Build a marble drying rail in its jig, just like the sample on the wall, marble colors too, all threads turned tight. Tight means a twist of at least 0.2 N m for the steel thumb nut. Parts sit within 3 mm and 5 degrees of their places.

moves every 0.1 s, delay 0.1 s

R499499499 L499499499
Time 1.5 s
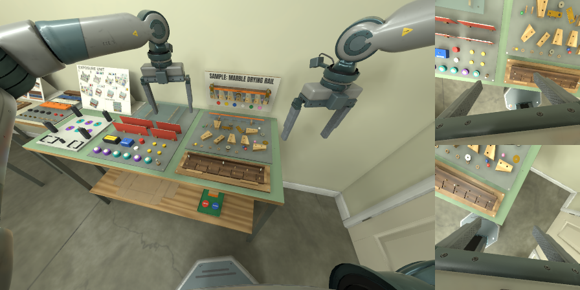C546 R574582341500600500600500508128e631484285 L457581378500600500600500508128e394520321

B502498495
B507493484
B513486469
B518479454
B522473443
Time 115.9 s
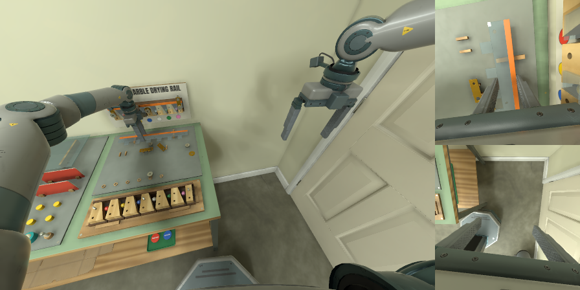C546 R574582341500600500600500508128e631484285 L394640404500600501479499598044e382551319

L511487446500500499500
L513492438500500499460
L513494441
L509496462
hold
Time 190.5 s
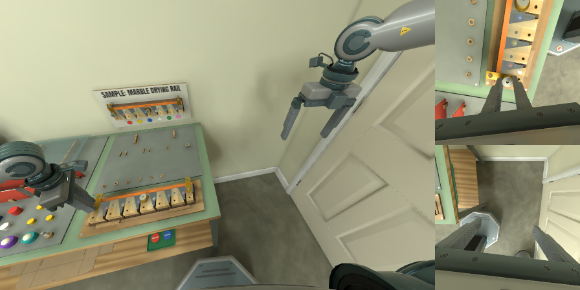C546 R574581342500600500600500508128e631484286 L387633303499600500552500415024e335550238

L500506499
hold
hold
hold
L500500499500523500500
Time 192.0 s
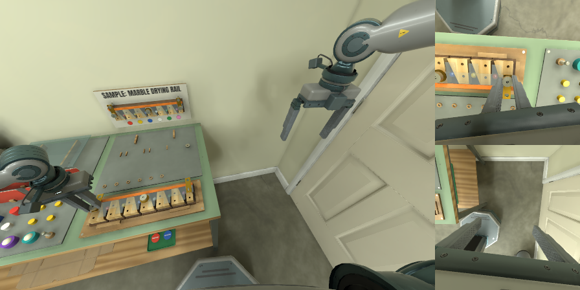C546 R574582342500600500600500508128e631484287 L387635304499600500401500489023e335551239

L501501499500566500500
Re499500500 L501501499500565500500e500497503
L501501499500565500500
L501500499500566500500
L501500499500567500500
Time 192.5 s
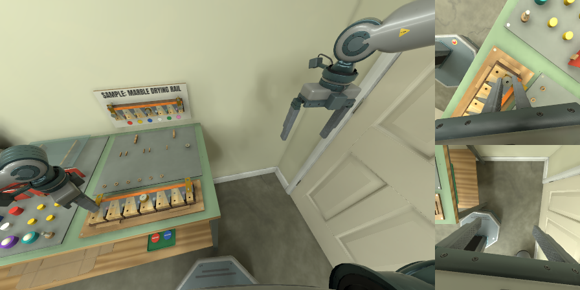C546 R574582342500600500600500508128e631484287 L387635304500600500432500573023e335551239

L501500499500566500500
L501501499500566500500
L501501499500566500500
L501501499500566500500
L501501499500565500500
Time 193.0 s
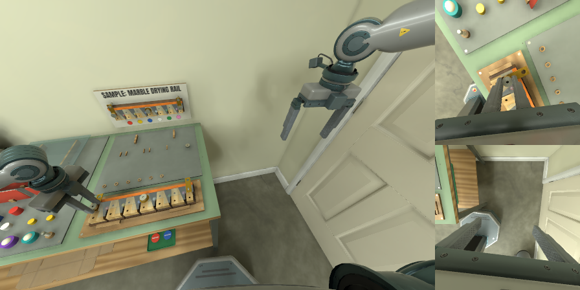C546 R574582342500600500600500508128e631484287 L387635304500600500529500596023e335551239

L501500499500565500500
L501500499500566500500
L501501499500566500500
L501501499500566500500
L500501499500565500500
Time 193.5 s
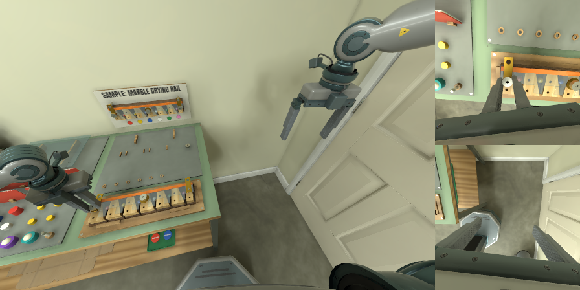C546 R574582342500600500600500508128e631484286 L387635303500600500599500513023e335552238

Re499500500 L500501499500566500500e500497502
L500500499500562500500
L500500499500543500500
L501500499500521500500
hold
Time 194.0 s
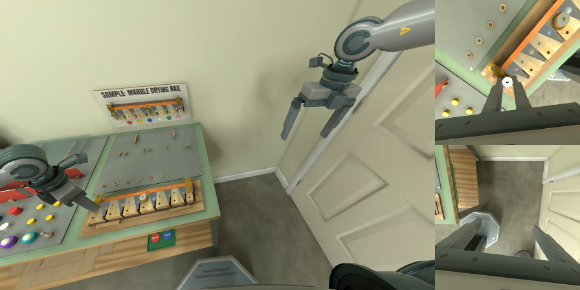C546 R574581342500600500600500508128e631484286 L387635303500600499586500448023e335551239

hold
hold
L501499499500477500510
L501498500500454500500
L501498500500439500500
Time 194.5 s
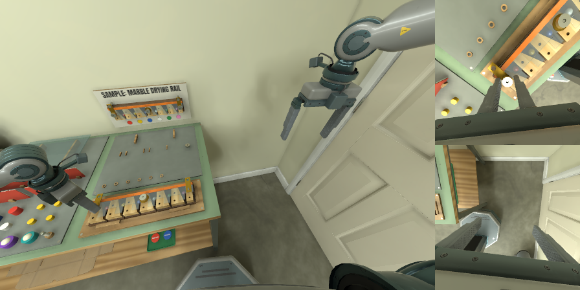C546 R574581342500600500600500508128e631484286 L387635303500600499595500470033e335551239

L500498500500436500500
L500499499500435500500
L501499499500435500500
L501499499500435501500
L501499499500435501500e500498502
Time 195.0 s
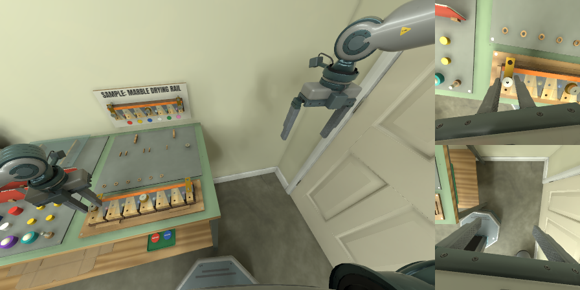C546 R574581342500600500600500508128e631484286 L387635303500600499575500566033e335551238

Re501503502 L501499500500434500500
L501499499501434500500e500498501
L500499499500435500500
L500499499500435500500
L500500499500435500500
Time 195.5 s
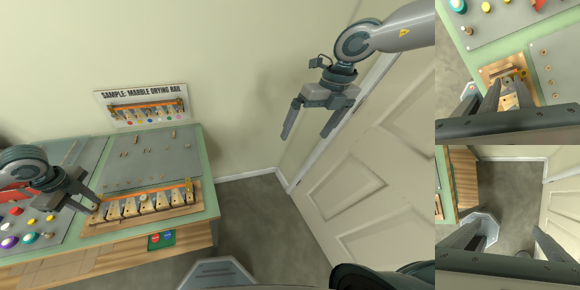C546 R574582342500600500600500508128e631484287 L387635303500600500481500598033e335552238

L501499499501435500500
L501499499501435500500
L501499499500435500500
L501499499500435500500
Re499500501 L501499499500435500500e500497504
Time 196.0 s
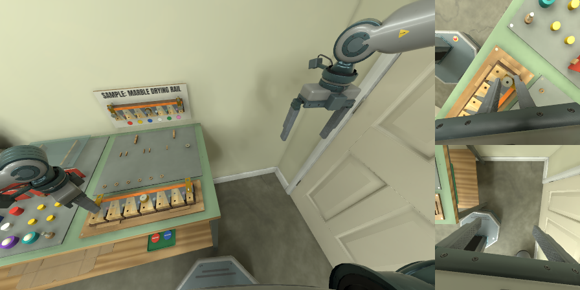C546 R574582342500600500600500508128e631484287 L387636303500600500406500533033e335552238

L500499499500435500500
L500498500500434500500
L500499499500434500500
L501499499500435501500
L501499499500435501500
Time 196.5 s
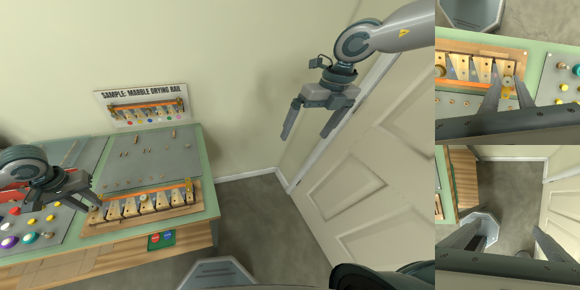C546 R574582342500600500600500508128e631484286 L387635303500600500424500435033e335552238

L501499499500435500500
L501499499500435500500
L500499499500435500500
L500499499500435500500
Re499500501 L500499499500438500500e500497503
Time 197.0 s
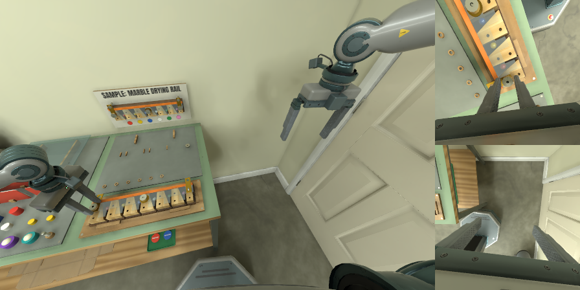C546 R574582342500600500600500508128e631484286 L387635303500600500527500404033e335552238

L501499499500458500500
L501499499500480500500
hold
L501499499500499500500
hold
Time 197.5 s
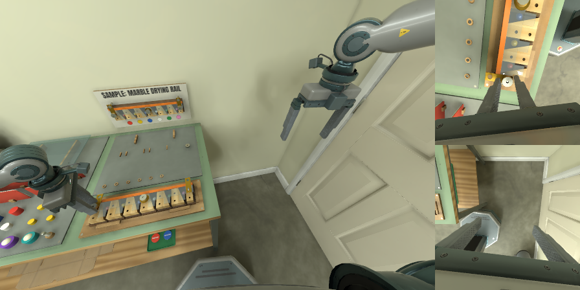C546 R574582342500600500600500508128e631484286 L387635303500600500552500414033e335551238

hold
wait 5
L501499499500523500467
L501499499500546500500
L501500499500561500500
L501501499500564500500
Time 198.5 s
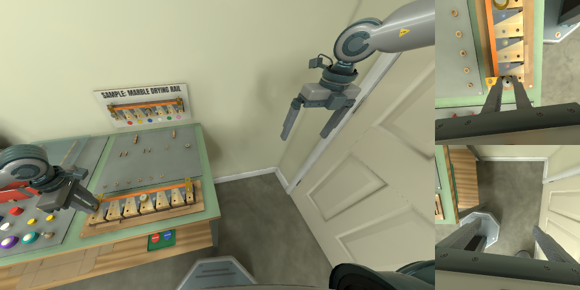C546 R574582342500600500600500508128e631484286 L387635303500600499509499400025e335552239

L501501500500565500500
L501502500500565500500
L501502500500566500500
L501502500500566500500
Re499500500 L501502500500565500500e500498501
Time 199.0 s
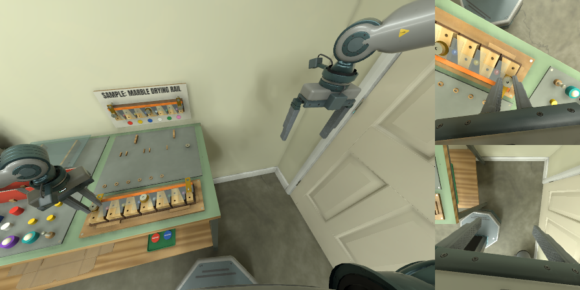C546 R574582342500600500600500508128e631484287 L387635304499600499419499442025e335552239

L501502500500565499500
L501502500500565499500
L501502500500565499500
L501502500501565499500
L501502500501565499500
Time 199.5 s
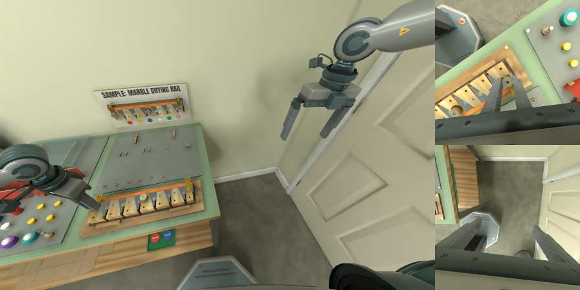C546 R574582342500600500600500508128e631484287 L387635304500600500408500540025e335552239

L501502500501566500500
Re498500501 L501502500500566500500e500497503
Re501503501 L501502500500565500500
L501501500500565500500
L501501499500565500500
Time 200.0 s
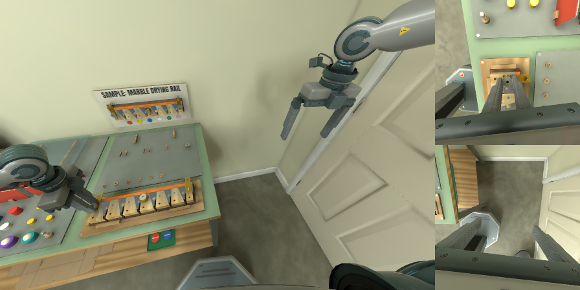C546 R574581342500600500600500508128e631484286 L387635304500600500488500599023e335551239

L501501499500565500500
L501501499500565500500
L501501500500565500500
L501501500500565500500
L501501500500565500500e500498502
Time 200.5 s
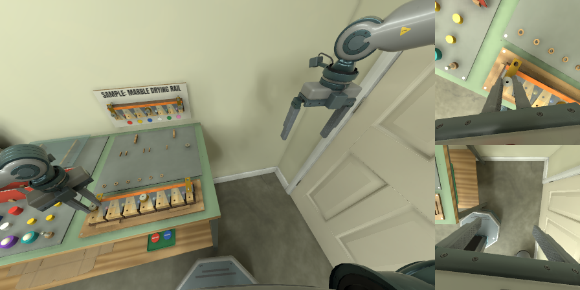C546 R574581342500600500600500508128e631484286 L387635304500600500585500553023e335551239

L501501500500566500500
L501501500500566500500
L501501500500565500500
L501501500500561500500
L501501500500542500500
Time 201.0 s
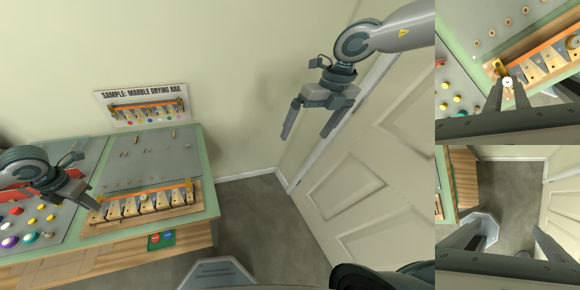C546 R574582342500600500600500508128e631484287 L387636304500600500593500464023e335552239

L502501500500521500500
hold
hold
hold
L502500500500476499510
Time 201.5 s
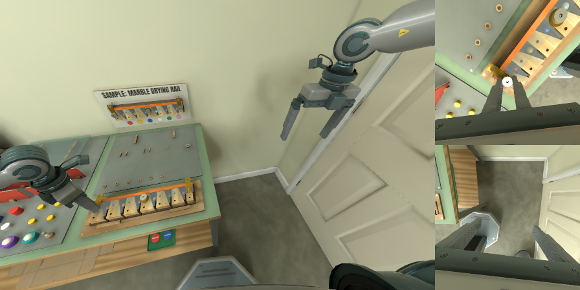C546 R574582342500600500600500508128e631484287 L387636304499600500585500447023e335552239

L501499499500453499500
L501498499500438500500
L500497498500435500500
L501498499500435500500
L500499499500435500500
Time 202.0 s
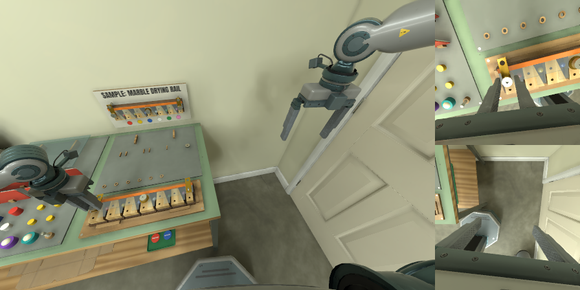C546 R574582342500600500600500508128e631484286 L387635303500600500595500532033e335552238

L500499499500435500500
L500500499500435500500
L501499499500435500500
L501499499500435500500
Re498500502 L501499499500435500500e500497503
